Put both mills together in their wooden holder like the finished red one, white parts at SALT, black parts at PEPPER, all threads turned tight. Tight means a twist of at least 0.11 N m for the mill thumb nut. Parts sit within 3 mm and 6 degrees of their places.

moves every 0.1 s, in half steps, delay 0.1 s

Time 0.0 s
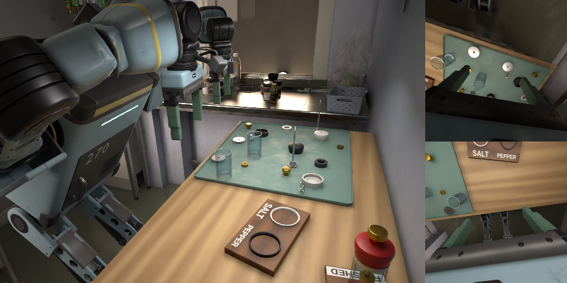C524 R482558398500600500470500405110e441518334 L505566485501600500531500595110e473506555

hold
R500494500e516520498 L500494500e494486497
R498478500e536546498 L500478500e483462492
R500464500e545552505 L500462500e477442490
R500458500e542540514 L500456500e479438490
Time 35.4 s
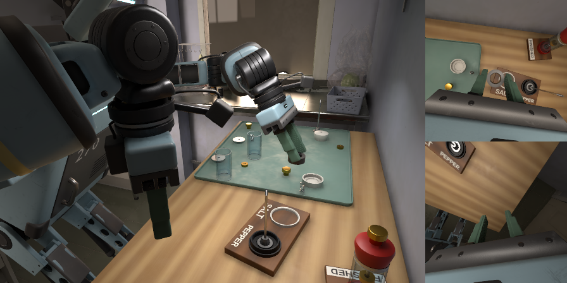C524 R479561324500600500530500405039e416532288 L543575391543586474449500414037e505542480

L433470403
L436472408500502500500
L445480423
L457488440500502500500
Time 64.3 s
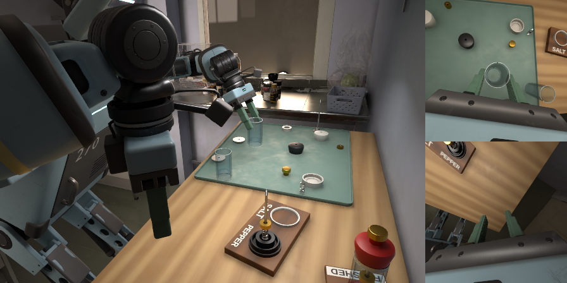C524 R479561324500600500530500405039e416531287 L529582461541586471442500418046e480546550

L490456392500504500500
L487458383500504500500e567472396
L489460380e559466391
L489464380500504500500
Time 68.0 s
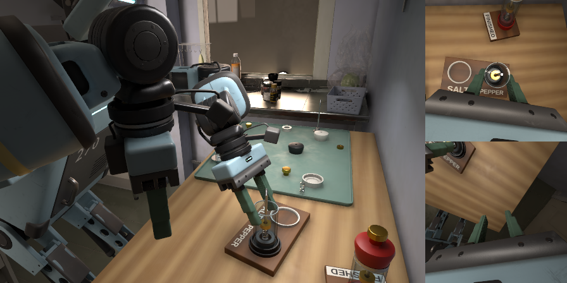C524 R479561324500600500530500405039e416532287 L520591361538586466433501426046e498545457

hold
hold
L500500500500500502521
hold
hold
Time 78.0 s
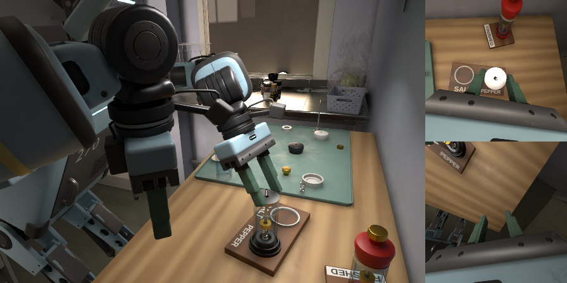C524 R479561324500600500530500405039e416532288 L522581360538586466433501426045e497540455

L500510502
hold
L500502500
hold
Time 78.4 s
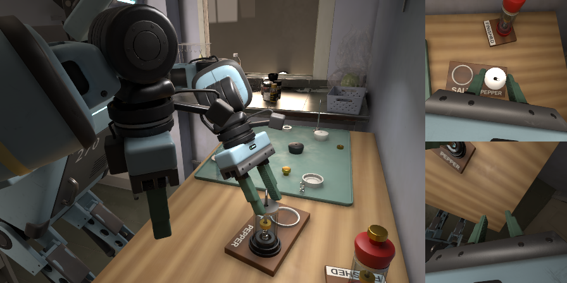C524 R479561324500600500530500405039e416532288 L522584360538586466433500426045e498541456

L500502500500500500528
hold
hold
hold
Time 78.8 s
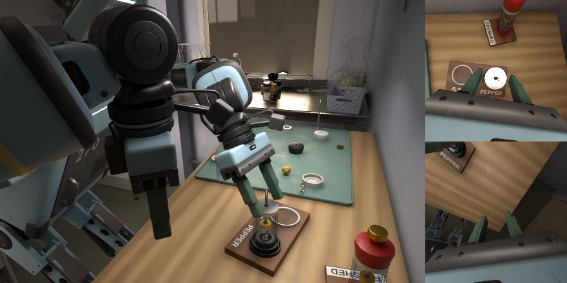C524 R479561324500600500530500405039e416532287 L522585360538586466433500426066e498541456

L500496500
L498486502
L493472507
L474458521
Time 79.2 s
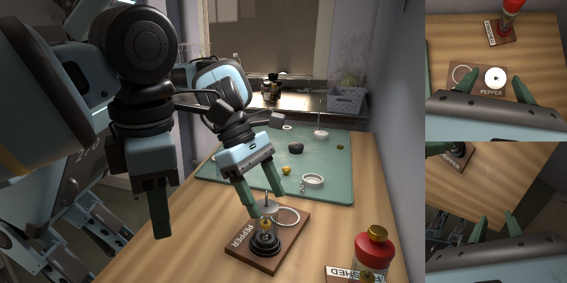C524 R479561324500600500530500405039e416532288 L522583360538586466433501426073e498541456

L460448537
L464448536
L477452527
L495468525
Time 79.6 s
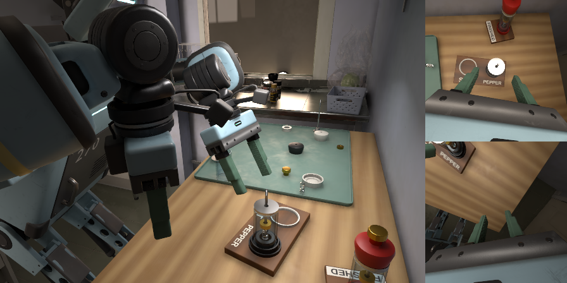C524 R479561324500600500530500405039e416532288 L515573366538586466433500426073e499535461

L512482533
L528498557
L543510582
L553520599
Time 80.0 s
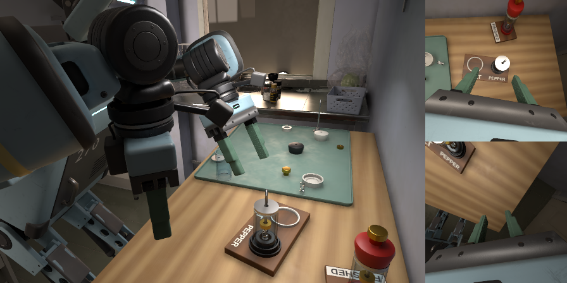C524 R479561324500600500530500405039e416532287 L517569374538586466433500426073e502533469

L556526607
L556528609
L556530609
L556530609e493518601
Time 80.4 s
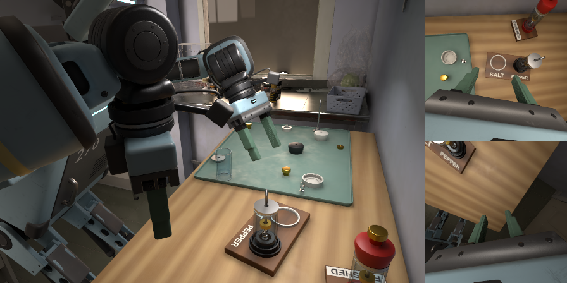C524 R479561324500600500530500405039e416532288 L528574397538586466433500426073e505538492

L556532609e485516602
L556530609
L556530609
L556532609
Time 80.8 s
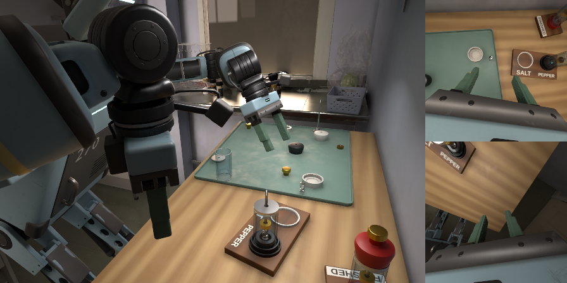C524 R479561324500600500530500405039e416531287 L540580420538586466433500426073e502543514

L558530608
L556530609
L556532609500498500500e466512562
L556534607e469512552
